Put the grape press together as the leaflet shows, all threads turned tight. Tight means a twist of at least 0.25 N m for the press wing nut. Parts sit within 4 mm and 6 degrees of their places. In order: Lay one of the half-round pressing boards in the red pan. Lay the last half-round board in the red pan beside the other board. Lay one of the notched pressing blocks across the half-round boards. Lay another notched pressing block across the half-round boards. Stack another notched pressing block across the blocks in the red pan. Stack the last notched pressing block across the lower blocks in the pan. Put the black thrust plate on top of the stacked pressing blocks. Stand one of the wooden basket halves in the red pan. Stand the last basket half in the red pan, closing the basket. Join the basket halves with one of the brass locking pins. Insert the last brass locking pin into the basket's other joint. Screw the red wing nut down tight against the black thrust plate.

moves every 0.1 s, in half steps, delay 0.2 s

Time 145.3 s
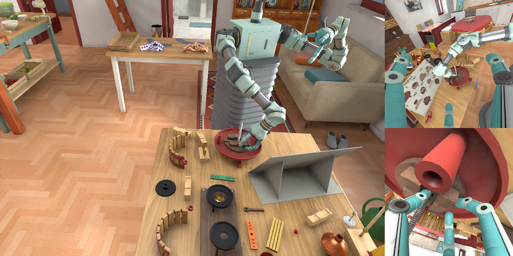C537 R578711493446584501501501400045t500452650i516512647m479513649e561625530 L652598555422532447438472573142t500582647i571459647m429459647e727637613

R495452505i510502502
R495430503i509503501
R498418501t500503499i502503499m500500499
R499418504t500507498i497500498m499500499
R497418503t500508497i496498498m498501498
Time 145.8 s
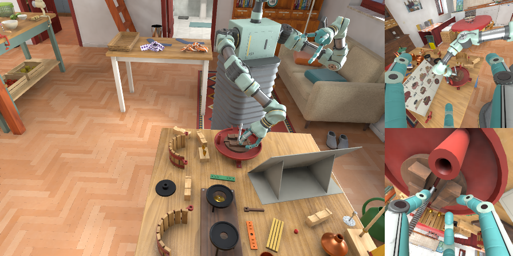C537 R577707493446584501501502400050t500452650i523513649m479513649e559621529 L652598555422532447438472573142t500582647i571459647m429459647e727637613

R498418501t500506498
R498420501t500504499
R493418504
R486418507500502500500
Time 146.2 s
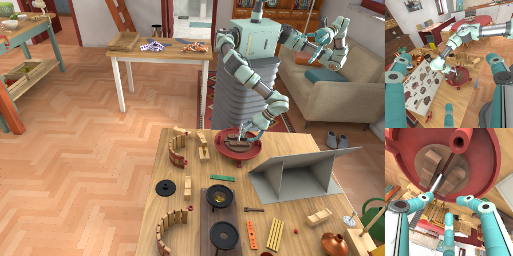C537 R577694493446584501501502400044t500460647i521512647m478513647e556612528 L652598555422532447438472573142t500582647i571459647m429459647e727637613

R475414513500504500500
R461414518500508500500
R438418527500512500500
R416430536500516498500
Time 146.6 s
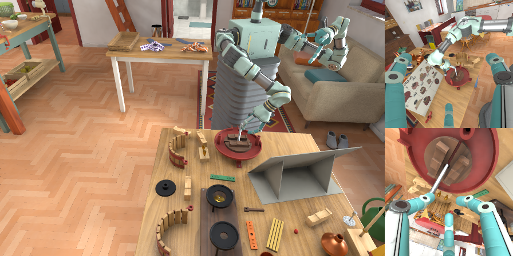C537 R576682494446584501500502400043t500462647i520512647m478513647e553603528 L652598555422532447438472573142t500582647i571459647m429459647e727637613

R391452547500522498500
R373476553500526498500e376484521
R363502559500528500500e369508525
R359524560500528500500
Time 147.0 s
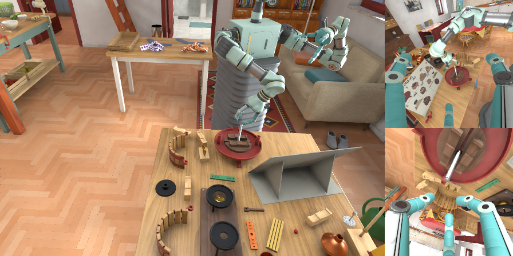C537 R565671498447585505493501400043t500462647i520512647m477513647e541593530 L652598555422532447438472573142t500582647i571459647m429459647e727637613

R361540558500526500500
R365554559500526500500e382544538
R370564556500524502500e385560543
R374572557500524502500e393568547
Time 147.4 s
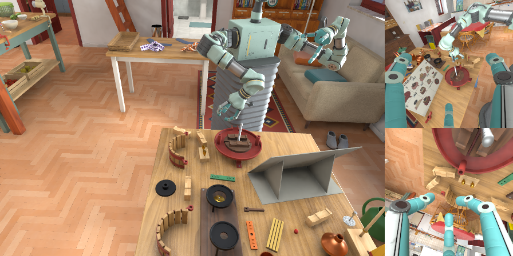C537 R544673507449585512479501402043t500462647i520512647m477513647e520594535 L652598555422532447438472573142t500582647i571459647m429459647e727637613

R377578554500522502500
R382582551500522502500
R393584547500520502500
R404582543500518502500
